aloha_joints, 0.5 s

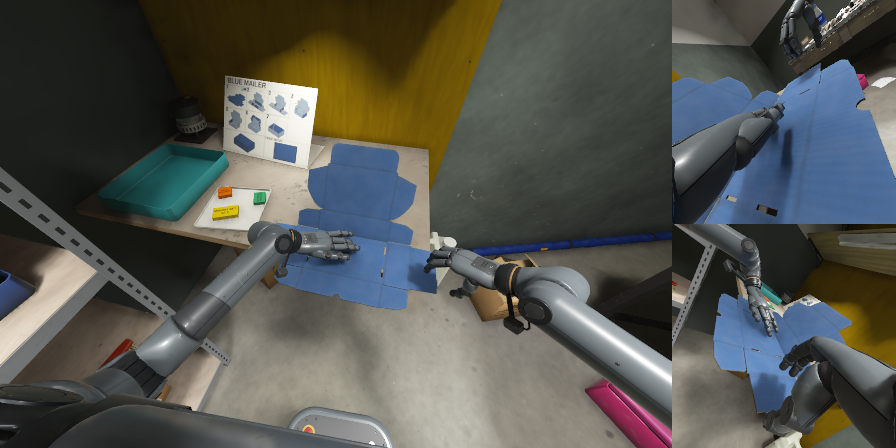R joints -9 69 -17 129 73 -31 -19, 467 -207 914, 19 23 -95, 62 73 30, 64, tips 17 6 123, 27 86 125, 6 87 124, -16 87 121. L joints 9 29 -24 105 60 -55 -39, 533 93 835, 13 -22 -97, -44 86 -26, 20, tips 58 -103 74, 33 -142 97, 6 -137 116, -22 -144 98. Torso joints 704. Base. Head 8 48. Camera 128 12 1457, 66 9 -74, 14 -99 0
[0.156, 0.509, -0.418, 1.827, 1.047, -0.966, -0.683, 0.21, 0.058, -0.103, 0.074, 0.033, -0.142, 0.097, 0.006, -0.137, 0.116, -0.022, -0.144, 0.098, -0.154, 1.205, -0.304, 2.258, 1.271, -0.542, -0.326, 0.66, 0.017, 0.006, 0.123, 0.027, 0.086, 0.125, 0.006, 0.087, 0.124, -0.016, 0.087, 0.121, 0.704, 0.000, 0.000, 0.000, 0.141, 0.837]

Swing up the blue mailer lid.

[0.435, 0.523, -0.446, 1.517, 1.382, -1.197, -1.060, 0.25, 0.057, -0.103, 0.074, 0.033, -0.143, 0.097, 0.006, -0.147, 0.108, -0.022, -0.144, 0.098, -0.468, 0.761, -0.392, 2.325, 0.528, -0.438, -0.089, 0.63, 0.017, 0.008, 0.123, 0.027, 0.085, 0.125, 0.006, 0.085, 0.124, -0.016, 0.085, 0.121, 0.704, 0.000, 0.000, -0.001, 0.142, 0.837]
